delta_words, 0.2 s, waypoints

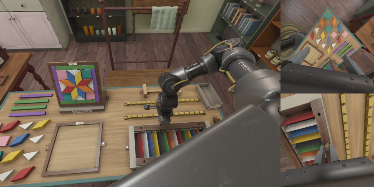R 130 689 326, 0 100 0, -8 0 100, 17. L -683 372 206, 1 100 -1, -56 2 83, 110. Camera 802, 2 80 60, 100 -3 0

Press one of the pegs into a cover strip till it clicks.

R left 60 down 1 near 8 tipaway 0 close 17 L down 2 tipaway 0
